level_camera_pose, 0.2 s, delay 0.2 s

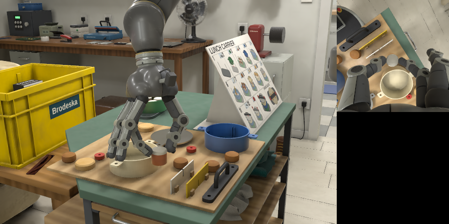R -30 317 769, 8 96 -28, -91 -5 -42, 31, tips 0 -30 176, 30 96 176, 0 25 178, -30 98 175. Base. Camera 415, -1 30 95, 100 2 0
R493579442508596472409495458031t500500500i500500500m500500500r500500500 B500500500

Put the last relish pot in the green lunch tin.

R489571467500596471401496485016t500505499i500498501m500492498r500497501
